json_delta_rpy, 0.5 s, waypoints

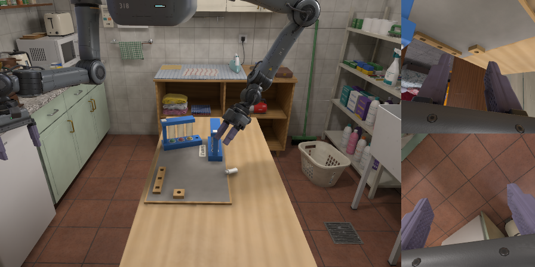R 475 -299 244, 8 12 -99, 94 -34 4, 94. L 127 304 161, 48 -47 -73, 70 71 0, 44. Base. Camera 1124 402 687, -88 -16 -45, -19 98 0

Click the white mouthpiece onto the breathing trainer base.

{"right": {"position": {"x": 0.0, "y": -0.5, "z": 0.1}}, "left": {"position": {"x": 4.8, "y": 50.5, "z": -104.6}, "rotation": {"roll": -0.7, "pitch": -0.6, "yaw": 1.8}, "grip": 0.36}, "base": {"forward": 0.0, "left": -0.1, "turn_left": 0.0}}
